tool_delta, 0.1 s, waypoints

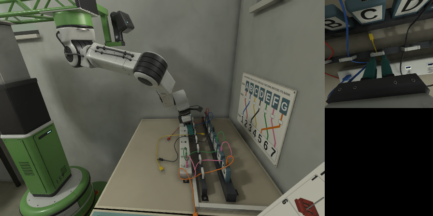R 143 463 782, 27 96 -3, -11 0 -99, 18. Base. Camera 514, -2 36 93, 100 6 0

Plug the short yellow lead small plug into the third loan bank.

R500500500500498500504 B500500500
